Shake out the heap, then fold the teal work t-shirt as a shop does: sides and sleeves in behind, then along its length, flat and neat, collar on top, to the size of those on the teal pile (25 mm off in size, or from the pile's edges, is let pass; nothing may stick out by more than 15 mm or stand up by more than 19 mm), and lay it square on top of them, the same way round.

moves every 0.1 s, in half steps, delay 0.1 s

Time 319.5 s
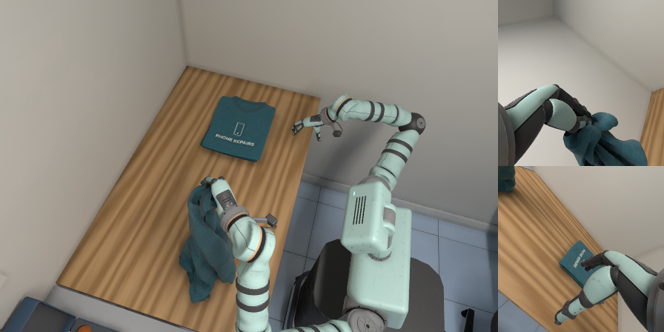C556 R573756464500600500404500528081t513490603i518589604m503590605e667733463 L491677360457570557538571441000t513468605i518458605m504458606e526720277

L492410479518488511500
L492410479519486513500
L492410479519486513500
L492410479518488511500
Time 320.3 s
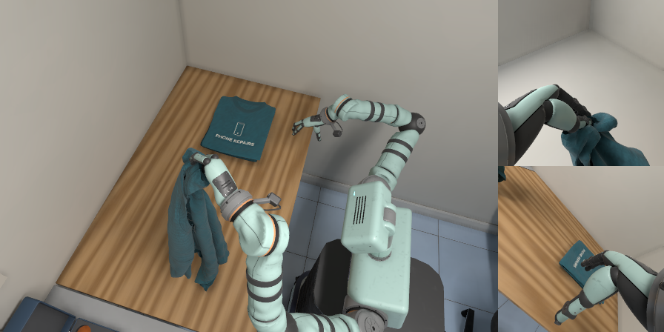C556 R573756464500600500404500528081t513490603i518589604m503590605e667733463 L487645355441551563535586463000t512468605i518458605m504458606e533708286

L501498496
E501498
E505481
E512451
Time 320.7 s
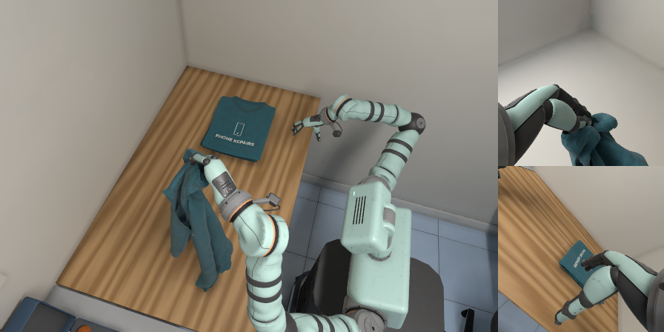C556 R573756464500600500404500528081t513490603i518589604m503590605e667733463 L487645355440550563535586463000t512468605i518458605m504457606e533708286

E519420
E524399
E524398
E520418
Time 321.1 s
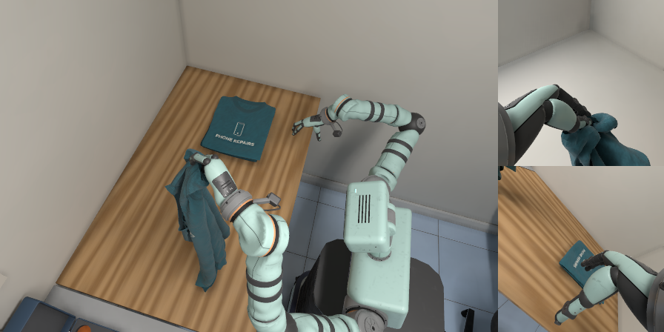C556 R573756464500600500404500528081t513490603i518589604m503590605e667733463 L487645355440550563535586463000t512468605i518458605m504457606e533708286

hold
hold
hold
hold
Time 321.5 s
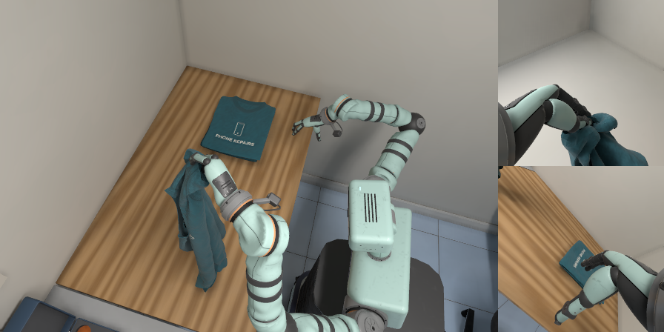C556 R573756464500600500404500528081t513490603i518589604m503590605e667733463 L487645355440550563535586463000t512468605i518458605m504457606e533708286

hold
hold
hold
hold
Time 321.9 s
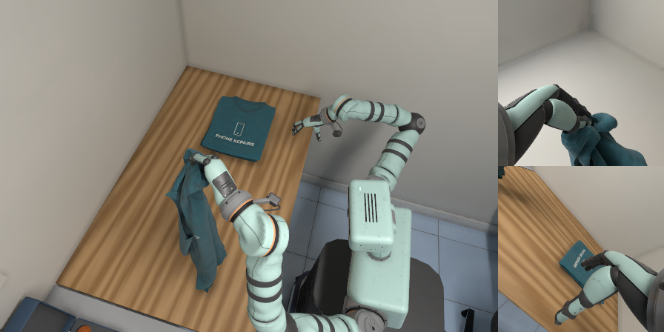C556 R573756464500600500404500528081t513490603i518589604m503590605e667733463 L487645355440550563535586463000t512468605i518458605m504457606e533708286

hold
hold
hold
hold
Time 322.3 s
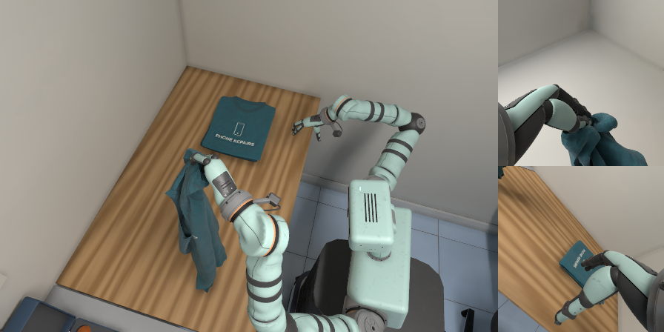C556 R573756464500600500404500528081t513490603i518589604m503590605e667733463 L487645355440550563535586463000t512468605i518458605m504457606e533708286

hold
hold
hold
hold
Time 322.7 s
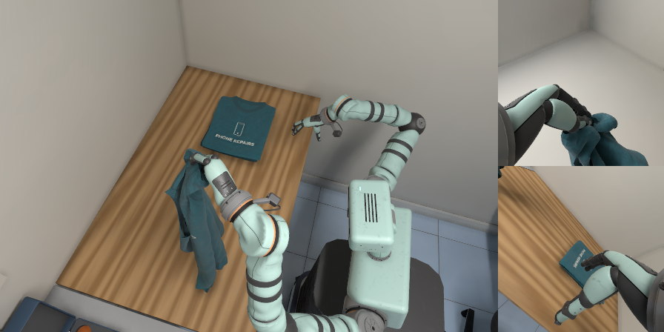C556 R573756464500600500404500528081t513490603i518589604m503590605e667733463 L487645355440550563535586463000t512468605i518458605m504457606e533708286

hold
hold
hold
hold
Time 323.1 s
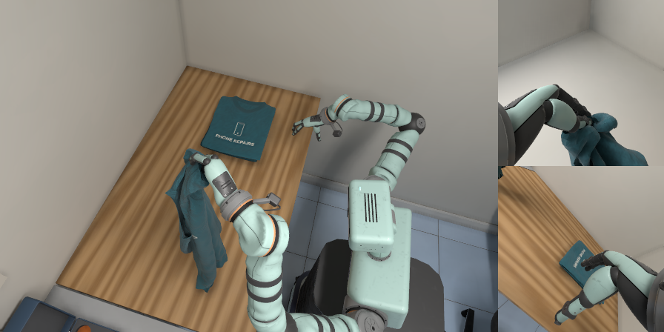C556 R573756464500600500404500528081t513490603i518589604m503590605e667733463 L487645355440550563535586463000t512468605i518458605m504457606e533708286

hold
hold
hold
hold
hold
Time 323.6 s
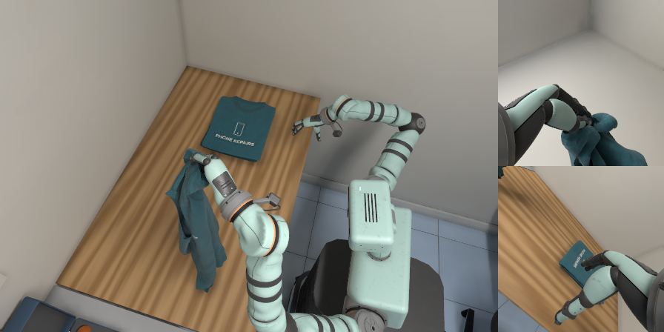C556 R573756464500600500404500528081t513490603i518589604m503590605e667733463 L487645355440550563535586463000t512468605i518458605m504457606e533708286

hold
hold
hold
hold
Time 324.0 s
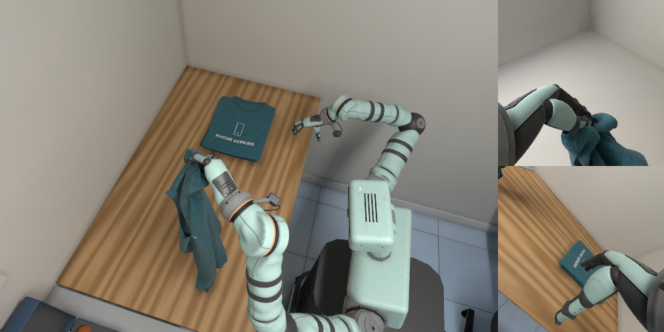C556 R573756464500600500404500528081t513490603i518589604m503590605e667733463 L487645355440550563535586463000t512468605i518458605m504457606e533708286

hold
hold
E502489
E508464
E515435
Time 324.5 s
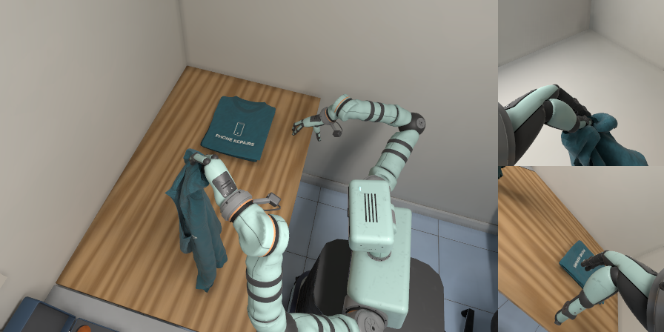C556 R573756464500600500404500528081t513490603i518589604m503590605e667733463 L487645355440550563535586463000t512468605i518458605m504457606e533708286

E520415
E520414
E515436
hold
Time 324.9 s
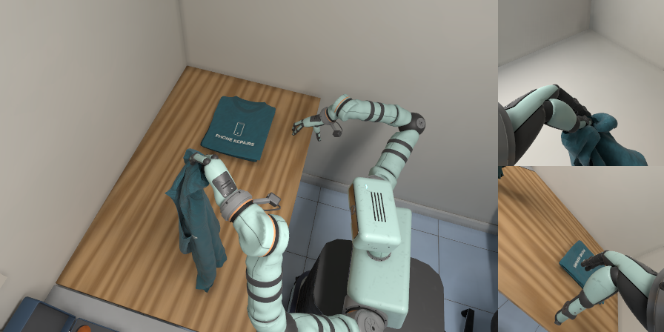C556 R573756464500600500404500528081t513490603i518589604m503590605e667733463 L487645355440550563535586463000t512468605i518458605m504457606e533708286

hold
hold
hold
hold
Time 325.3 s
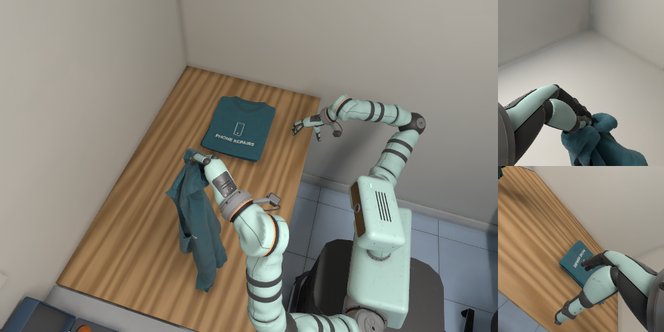C556 R573756464500600500404500528081t513490603i518589604m503590605e667733463 L487645355440550563535586463000t512468605i518458605m504457606e533708286

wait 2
E499509
E496533
E492566
E489598
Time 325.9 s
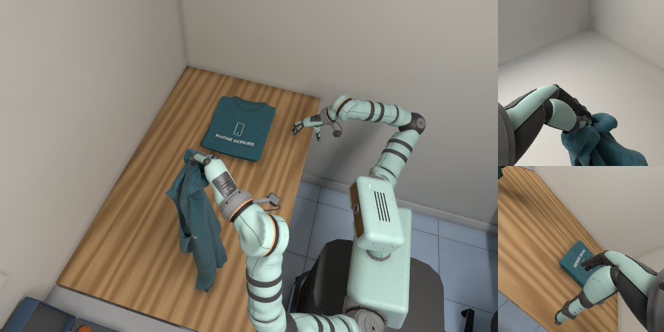C556 R573756464500600500404500528081t513490603i518589604m503590605e667733463 L487645355440550563535586463000t512468605i518458605m504457606e533708286

E486621
E485629
E486621
E488599
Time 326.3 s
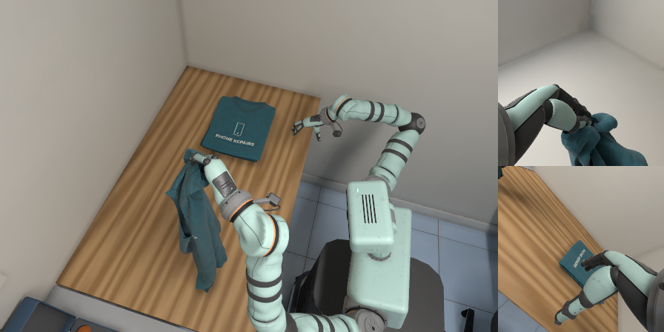C556 R573756464500600500404500528081t513490603i518589604m503590605e667733463 L487645355441550563535586463000t512468605i518458605m504457606e533708286

E492565
hold
hold
hold
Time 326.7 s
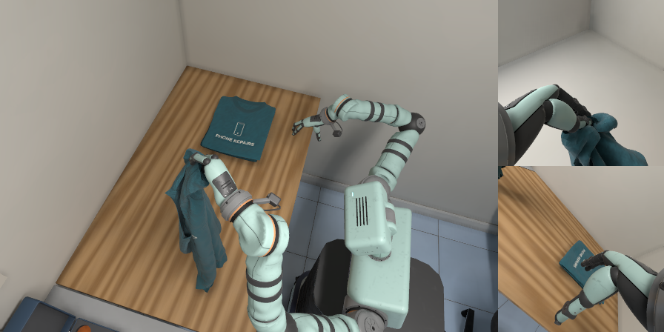C556 R573756464500600500404500528081t513490603i518589604m503590605e667733463 L487645355440550563535586463000t512468605i518458605m504457606e533708286

hold
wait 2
R486502474499486506500
R470510450496474513500
R465512443496470513500
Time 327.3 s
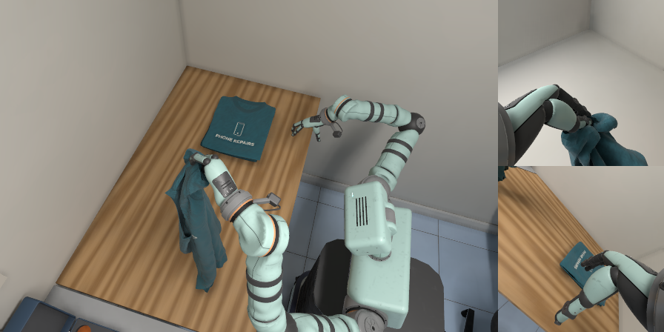C556 R570757461497600499402497521081t513490603i518589604m503590605e665734464 L487645355440550563535586463000t512468605i518458605m504457606e533708286

R463512443496468513500
R463512443494468515500
R465512443494470515500
R465512443494470515500
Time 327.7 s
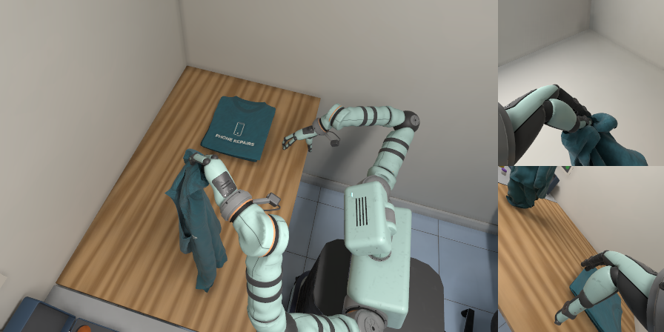C556 R562761448488599494401488498081t513490603i518589604m503590605e660734467 L487646355441550563535586463000t512468605i518458605m504457606e533708286

R465512445494468515500
R465512445494468515500
R463512443494470515500
R463512445496470515500
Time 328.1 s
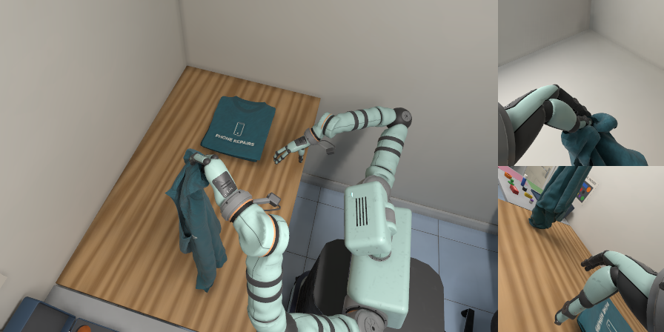C556 R553764436480597486406477475081t513490603i518589604m503590605e652734470 L487645355440550563535586463000t512468605i518458605m504457606e533708286

R465512445496470515500
R465512445494470513500
R463512445494470513500
R463512445494470515500
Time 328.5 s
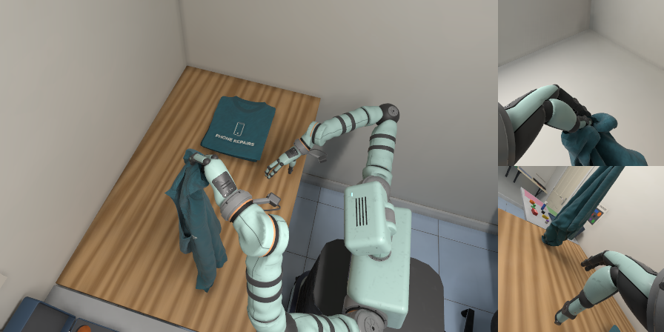C556 R545767425475594478415468458081t513490603i518589604m503590605e644733473 L487645355440550563535586463000t512468605i518458605m504457606e533708286

R463512445496470515500
R465512445496468515500
R465512445494468515500e424502504
R463512445494470515500e419510500
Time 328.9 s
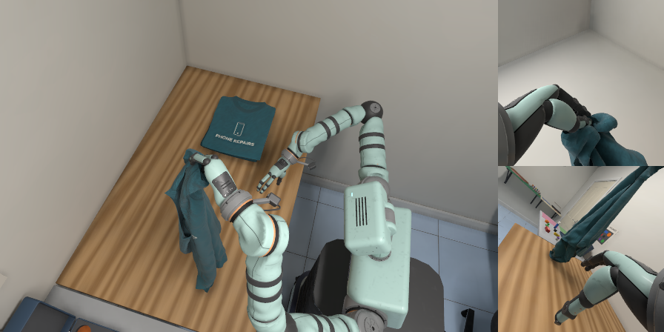C556 R536771411471590467434456439081t513490603i518589604m503590605e624733475 L487645355440550563535586463000t512468605i518458605m504457606e533708285

R465512447496472515500e421530502
R481506467497482509500
R496498488
R504496497500500502500
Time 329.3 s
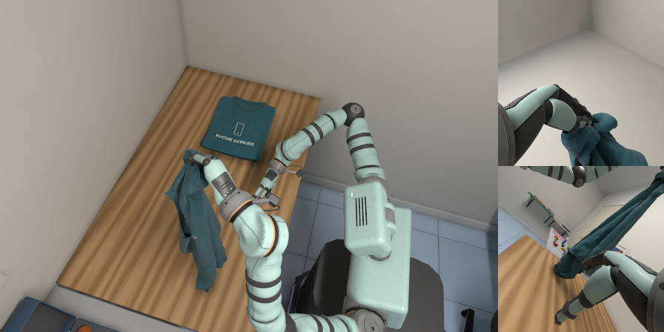C556 R529773403471587459448450430081t513490603i518589604m503590605e614737476 L487646354441551563535586463000t512468605i518458605m504457606e533708285

hold
hold
hold
R490502500490506489500
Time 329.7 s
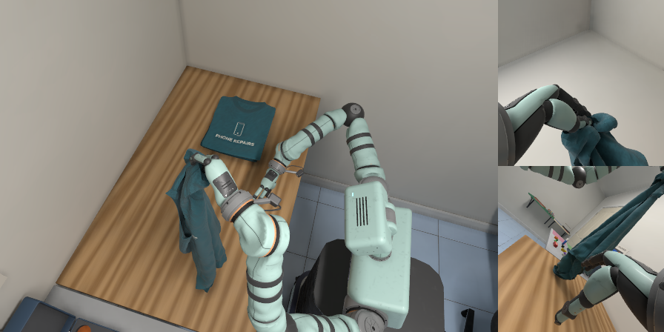C556 R529773402470586459449450430081t513490603i518589604m503590605e614737476 L487645354440550563535586463000t512468605i518458605m504457606e533708285

R480506501479510481500e474528502
R476508502475512480500e474536504
R478510501474512478500e478536501
R478508501474512478500e478536501
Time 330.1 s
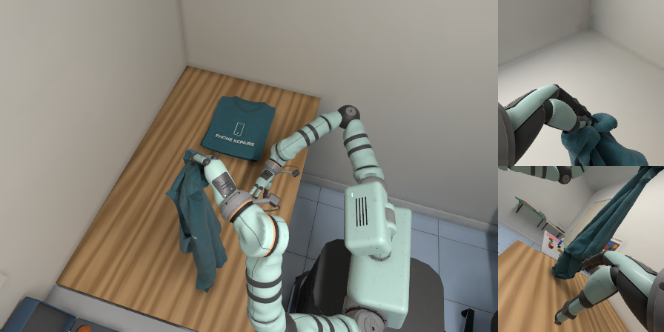C556 R525775403479583448437448443081t513490603i518589604m503590605e610743476 L487646354441551563535586463000t512468605i518458605m504457606e533708286

R478506501474512478500e478532499
R478508501477512479500e475536498
R478510501477512479500e480540499
R478510501474512478500e479538497
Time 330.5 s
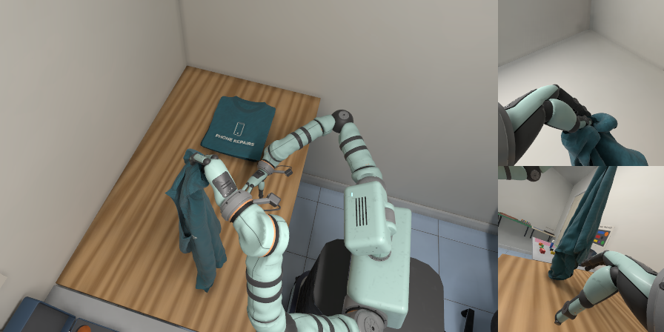C556 R520777403487574434424451459081t513490603i518589604m503590605e606751476 L487645354440550563535586463000t512468605i518458605m504457606e533708285

R478510501474512478500e481538497
R478508499475512480500e483538497
R478510499475512480500e485538496
R480510501477512479500e485536494
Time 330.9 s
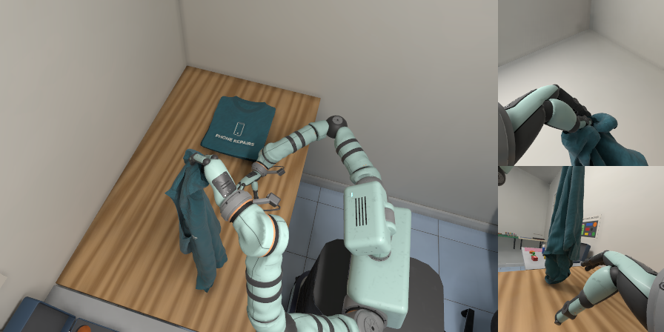C556 R515780403493562422413458475081t513490603i518589604m503590605e603758476 L487645354440550563535586463000t512468605i518458605m504457606e533708285

R480510501476512477500e487538494
R478510499474512478500e485536492
R478510499475512480500e485534492
R480510499477514479500e487534492
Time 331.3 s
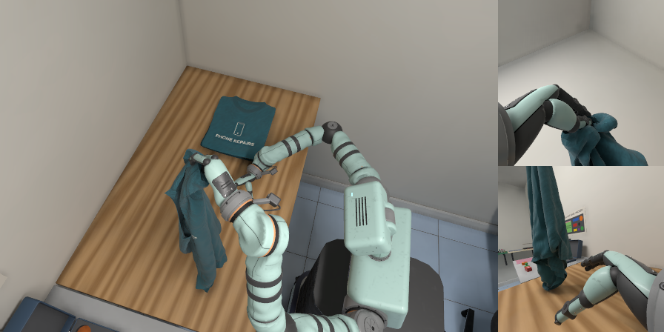C556 R509782403495546412405471490081t513490603i518589604m503590605e600765474 L487645354440550563535586463000t512468605i518458605m504457606e533708285

R480510499476514477500e488534490
R480508501474512478500e486532488
R482510499475512480500e486532488
R480510499475512480500e486530488
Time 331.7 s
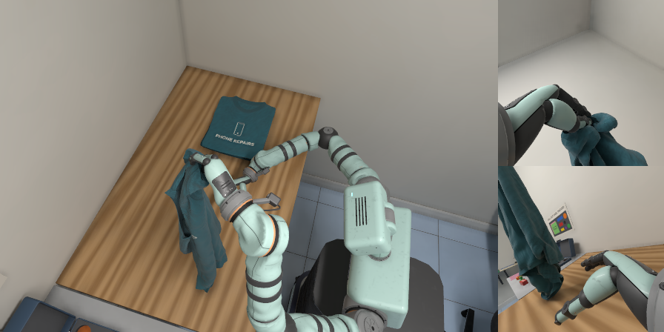C556 R504784403493529405401487504081t513490603i518589604m503590605e598772472 L487645354440550563534586463000t512468605i518458605m504457606e533708285

R480508499477512479500e488526490
R490504500486508486500
hold
hold
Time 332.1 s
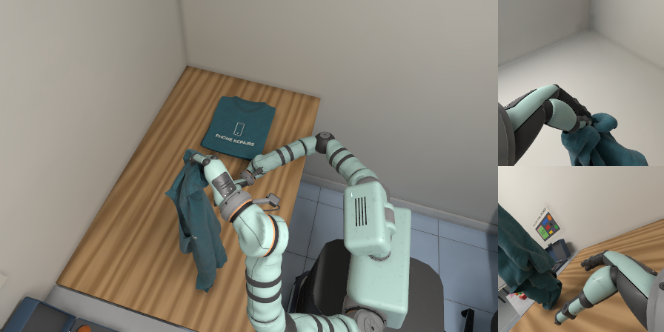C556 R501786404489517402401501511081t513490603i518589604m503590605e597775471 L487646354441551563535586463000t512468605i518458605m504457606e533708285

hold
hold
hold
R502496498
R504494497
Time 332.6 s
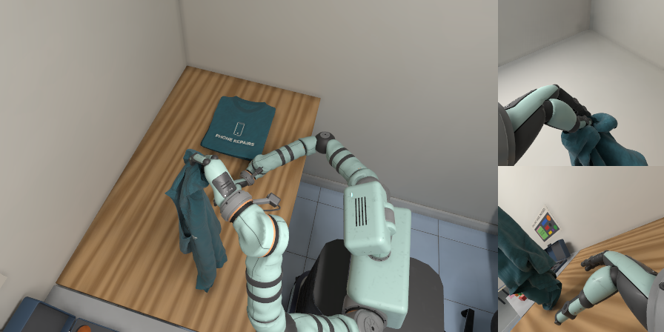C556 R501786403489517402401500511081t513490603i518589604m503590605e597775471 L487645354441550563535586463000t512468605i518458605m504457606e533708285

hold
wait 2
R502496498
R502494498 L502498498
R504490497
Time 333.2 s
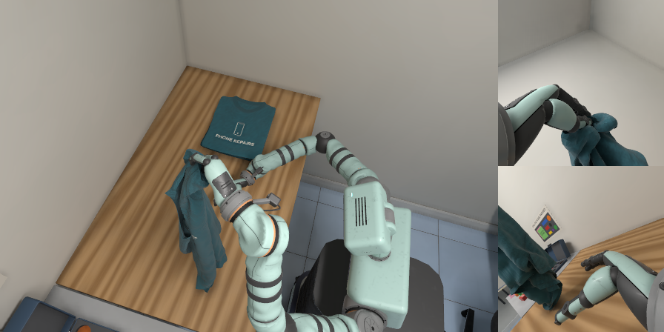C556 R501786403489517402401500511081t513490603i518589604m503590605e597775471 L487645354441550563535586463000t512468605i518458605m504457606e533708285

R504486497e501508492 Le497500494
R504482497500500502500e502510488 L504498497e496498488
R504478499e500502486 Le496498486
R504476497e500498486 L502500498e496498486
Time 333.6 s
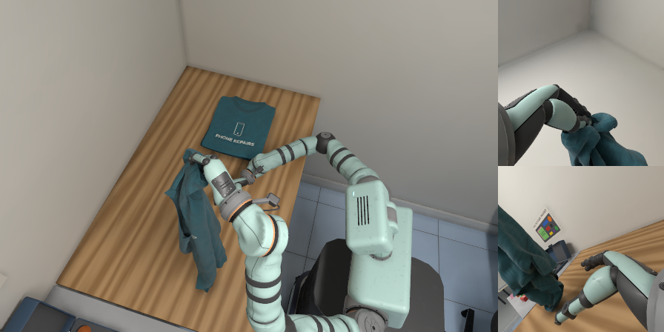C556 R501783403489517402401500511081t513490603i518589604m503590605e598775470 L487646355440550563534586463000t512468605i518458605m504457606e533707283

R502472498e500492484 Le498494486
R502470498e499488482 L500500498e498494484
R502466500e501484482 Le499492482
R502464498e501482480 Le501490480
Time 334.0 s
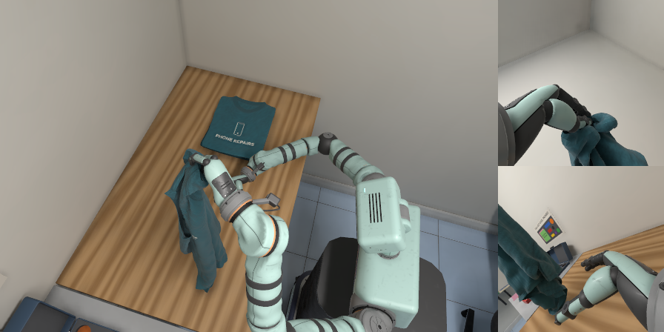C556 R501776403489517402401500511081t513490603i518589604m503590605e599771467 L487646354440550563534587463000t512468605i518458605m504457606e533705279

R502460498e501478480 Le501488480
R502458500e501476480 Le503488479
R502458500e501474478 Le503488481
R502458498e501472478 Le503486481
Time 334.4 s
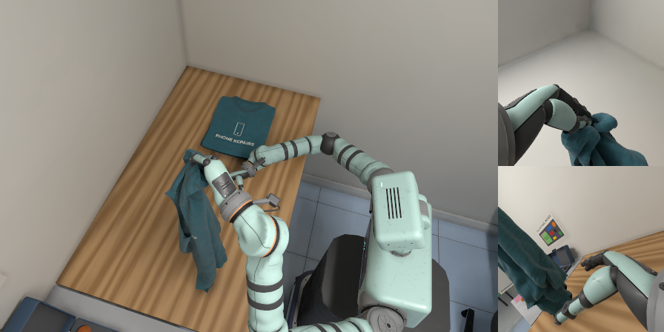C556 R501768403489517402401500511081t513490603i518589604m503590605e600765463 L487646354440550563534587464000t512468605i518458605m504457606e534701274

R502454498e499470478 Le505484481
R502456498e499470480 Le506486483
R502456500e499470480 Le506486485
R502454500e499468480 Le506484485
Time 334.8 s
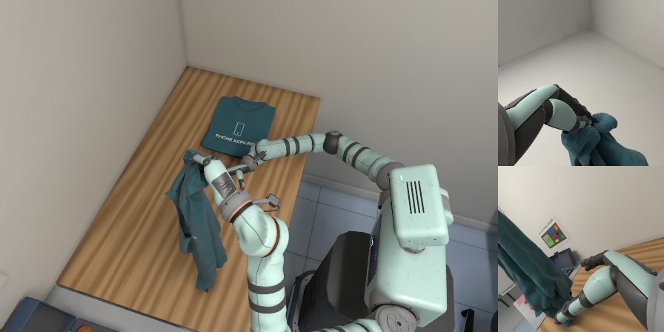C556 R501758403489517402401500511081t513490603i518589604m503590605e601758459 L487646354440550563534587464000t512468605i518458605m504457606e535697269

R502456500e499468480 Le506484485
R502458500e499468480 Le506484487
R502458498e497468480 L504496499e506484487
R502458498e497470480 Le506484489
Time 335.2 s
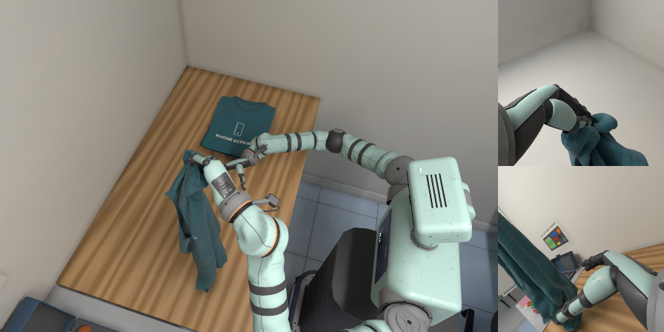C556 R501749403489517402401500511081t513490603i518589604m503590605e601750455 L487646354440550563534587464000t512468605i518458605m504457606e537693266

R502462500e497470480 Le506486489
R502466500e499470480 L504496497e506486489
R502468500e499472480 Le507486491
R504472497e497476482 Le505488493
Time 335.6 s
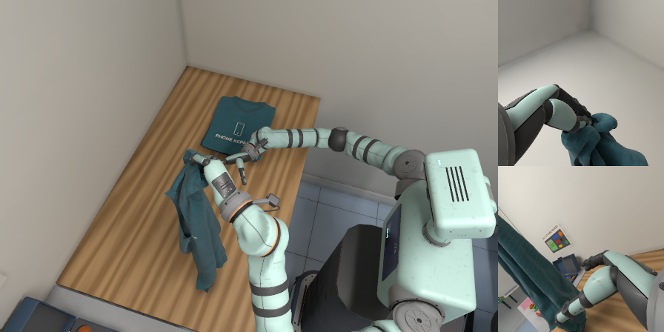C556 R501741403489517402401500511081t513490603i518589604m503590605e602744452 L487645354440550563534587463000t512468605i518458605m504457606e539690263

R502476498e496482486 Le503490495
R502478500e496486486 Le502492498
R502482500e496490488 L502496500
R502484500500500500500e495492491
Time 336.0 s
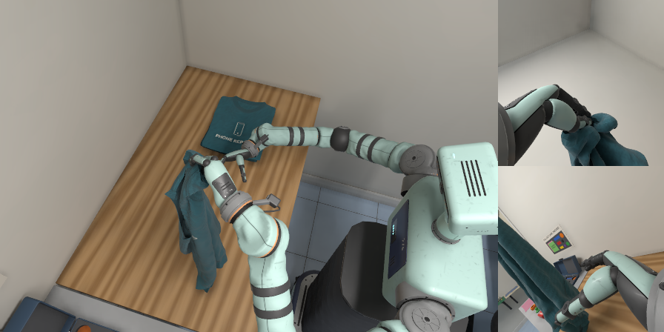C556 R501737403489517402401500511081t513490603i518589604m503590605e602740449 L487646354440550563535586463000t512468605i518458605m504457606e539688262

R504490499e495498493 L506494499
Re495502493
L504494499
hold
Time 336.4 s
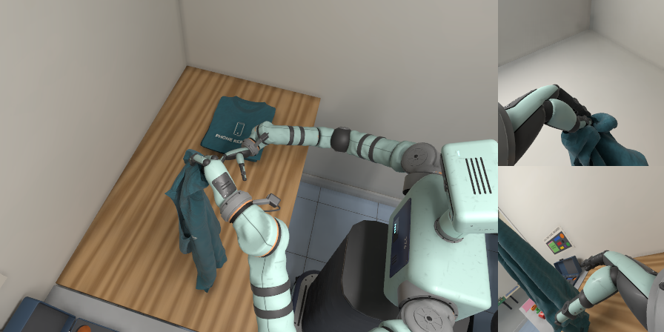C556 R501736403489517402401500511081t513490603i518589604m503590605e602741448 L487646354441550563535586463000t512468605i518458605m504457606e539687262

hold
hold
R504496499500496500500 L509494495500510500500
R506496501500492500500 L513492492500520500500
R506496501500492500500 L513490490498524500500
